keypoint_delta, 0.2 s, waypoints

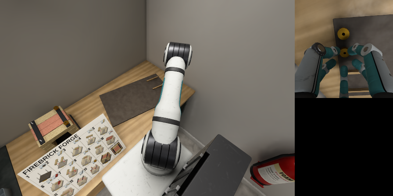R 189 837 753, 0 100 0, -88 0 48, 37, tips 0 -26 146, 25 -8 147, 16 22 147, -15 22 146, -25 -8 147. Base. Camera 900, 0 80 61, 100 0 0

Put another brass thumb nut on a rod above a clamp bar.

R500506500503499498495499503t500500499i500500500m500500500r500500500l499500500
